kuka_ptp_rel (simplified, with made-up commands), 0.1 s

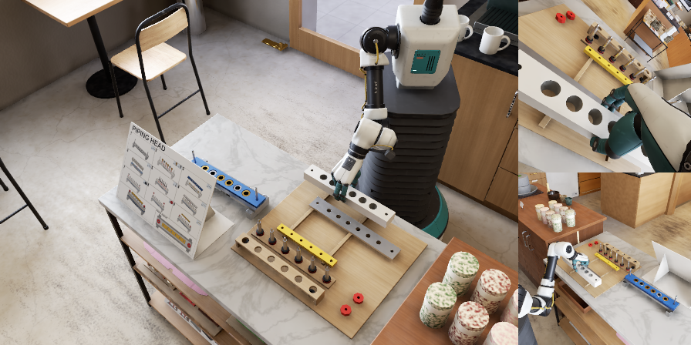R joints 36 -4 104 -26 -101 25, 546 -269 887, -1 0 -100, 81 -59 0, 45, tips 15 16 124, 24 76 125, 6 76 125, -10 41 59, -21 39 53. Torso joints 264. Base. Camera 1661 -369 2160, -68 -12 -73, -11 99 -6

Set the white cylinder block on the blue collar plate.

GRIP(29.6)
